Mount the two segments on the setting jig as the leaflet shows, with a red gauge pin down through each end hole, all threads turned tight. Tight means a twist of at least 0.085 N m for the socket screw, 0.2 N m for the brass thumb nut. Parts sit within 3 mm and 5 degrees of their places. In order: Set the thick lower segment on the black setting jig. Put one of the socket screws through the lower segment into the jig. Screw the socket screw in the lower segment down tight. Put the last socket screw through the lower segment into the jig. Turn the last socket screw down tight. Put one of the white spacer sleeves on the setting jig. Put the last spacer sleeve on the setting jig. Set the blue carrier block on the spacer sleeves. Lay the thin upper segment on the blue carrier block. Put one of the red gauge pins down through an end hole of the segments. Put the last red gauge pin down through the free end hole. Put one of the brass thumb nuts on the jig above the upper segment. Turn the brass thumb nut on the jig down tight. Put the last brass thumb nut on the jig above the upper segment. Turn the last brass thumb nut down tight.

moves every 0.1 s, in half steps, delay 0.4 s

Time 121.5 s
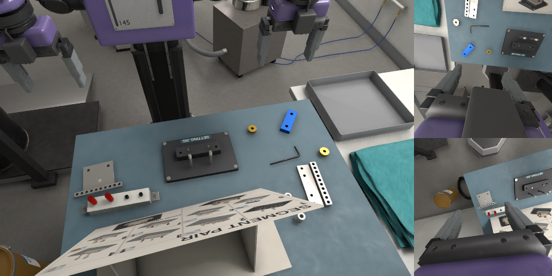C554 R419594350500600500599500511094e377534422 L538594366500600500401500489094e557554447

hold
B505500502
B517500506
B533500513
B547501518
L504508485 B554501521
L505506491 B555501521
B549501518
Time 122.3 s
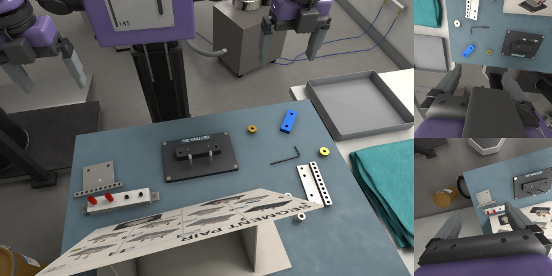C554 R423593342500600499599500514094e379534415 L541593361500600499401500486094e558554442

L497494509 B537501514
B521500508
hold
hold
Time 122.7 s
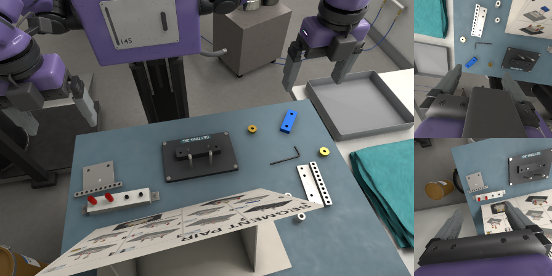C554 R434595319500600500598500519094e386534389 L551595344500600500402500481094e563554428

hold
hold
R501502496
hold
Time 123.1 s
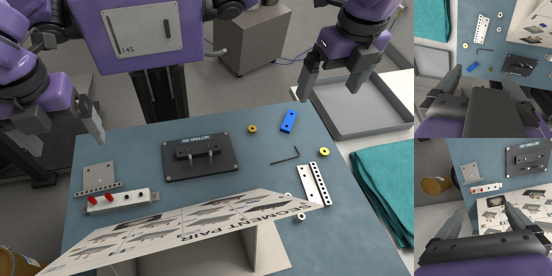C554 R436594314500600500598500520094e388534383 L553594342500600500402500480094e565554424

hold
hold
R487510506500470500500 L501516496
R475526506500438500460 L508540487500502500478
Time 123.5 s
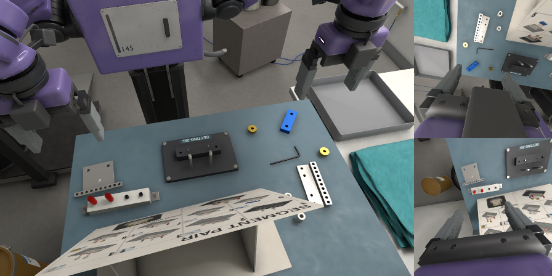C554 R437595314500600500598500520094e388534383 L554594342500600500402500480094e565554424

R463538506500404500460 L516574473500504500500
R457544507500386500460e417528475 L520596464500506500500
R455542510500376500467e410538473 L523618458500506500500
R455542512500372500500e412546470 L525630453500506500500
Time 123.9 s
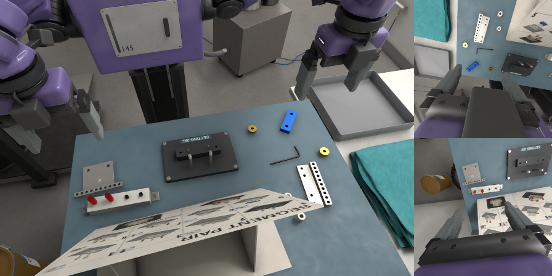C554 R435596316500600500594500534074e385535383 L554597341500600500402500480094e565554423

R457542511500370500500e416550472 L526638451498508500500
R457544511500370500500e421556475 L528640451498508500500
R457544511500370500500e423560476 L527634455498508498500
R457542511500376500500e430562481 L524624460498508498500
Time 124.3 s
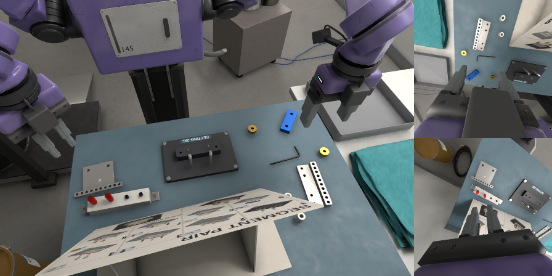C554 R426604317500600500540500592021e370540378 L558618333500600501401500484072e567561417

R461536509500404500500 L517606469
R469528507500436500500 L512588478498504500500
R483516505500468502500 L508566487
L505546493
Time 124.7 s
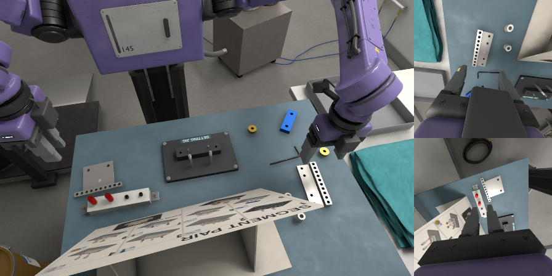C554 R420611319500600500474500597021e357550374 L562638326500600501401500488072e568570409

hold
L502510500
hold
hold
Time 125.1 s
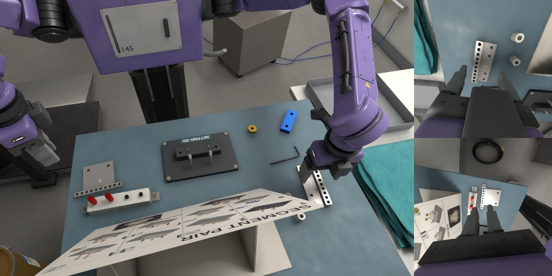C554 R416615320500600500447500585021e352555374 L564652323500600500401500490072e567576405

hold
R500500500
hold
hold
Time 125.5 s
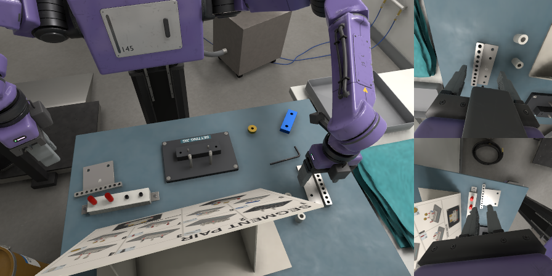C554 R416615320500600500447500585021e352555374 L564653323500600500401500490072e568576404

L500508500e504510499
L500520500
L500532500
L500536498
L500532498
L500526500
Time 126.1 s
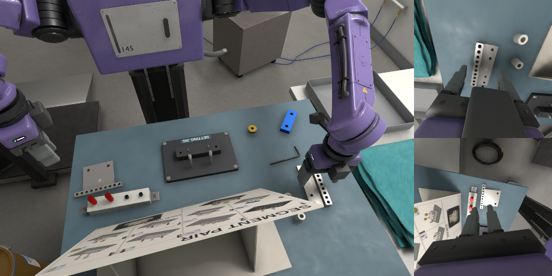C554 R416615320500600500447500585021e352555374 L564654323500600500401500490072e568577404

L500520502
L500514502
L500506500
hold
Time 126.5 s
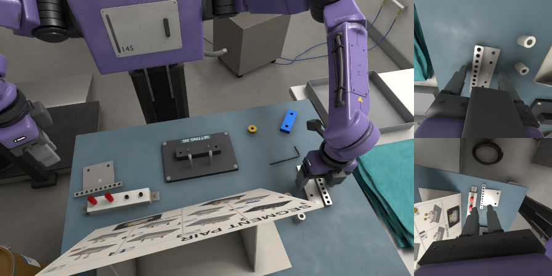C554 R416615320500600500447500585021e352555373 L564660323500600500401500490072e568579403

hold
L500500500500500500460
L500500500500500500460
L500500500500500500460
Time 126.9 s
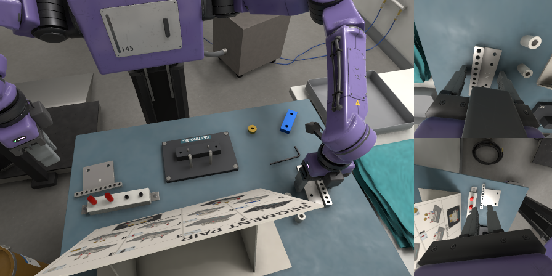C554 R416615320500600500448500585021e352555373 L564662323500600500401500490072e568580403

L500500500500500500490
L500500500500500500490
L500500500500500500490
hold
hold
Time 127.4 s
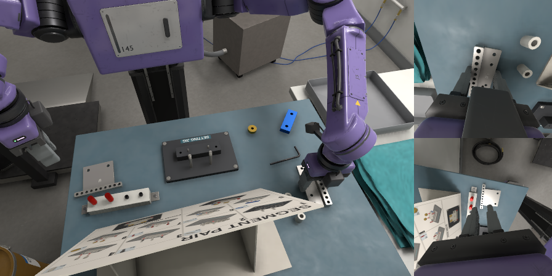C554 R416615320500600500447500585021e352555373 L564662323500600500401500490050e568580403

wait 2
L500478500
L496454503500496500500
L485418505500478500500e499464516
L465394512500458500500e495450521
L435390523500438498500
L406404534500428500500
L381434542500424500500
L370460546500422500500e470436513
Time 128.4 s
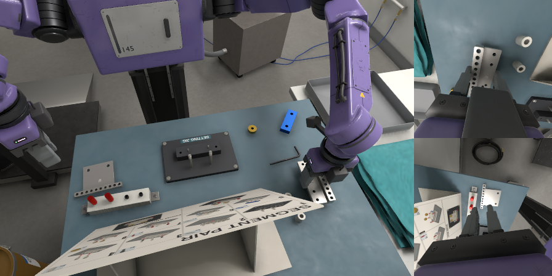C554 R416615320500600500447500585021e352555373 L562651324500600500402500479050e568575405

L362480550502422500500
L361490552502420502500
L361496552500420502500e442436494
L359496552500420500500e432436491
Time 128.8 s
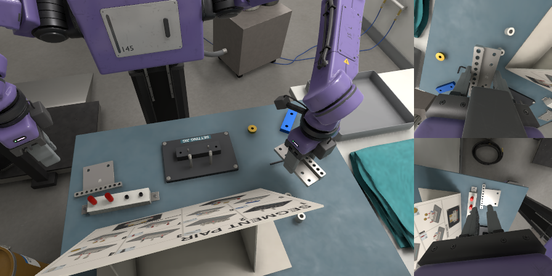C554 R416615320500600500448500585021e352555374 L544639330500600499420500440050e564563409

L359496552500422500500e421436489
L361498552500422500500e409438489
L365504551500424500500e403442488
L374514548500428500500e402452486
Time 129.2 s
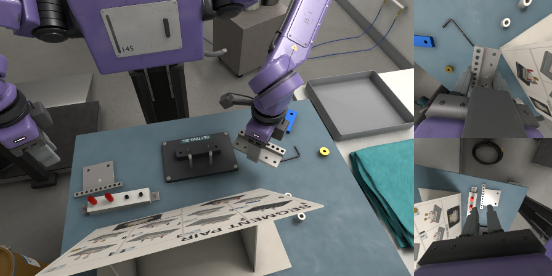C554 R416615320500600500448500585021e352555373 L521638339500600500457500410050e555552409

L401530537500444502500e415470480
L431546526500462502500e427484478
L464550514500480502500e444496479
L485542507e459500485
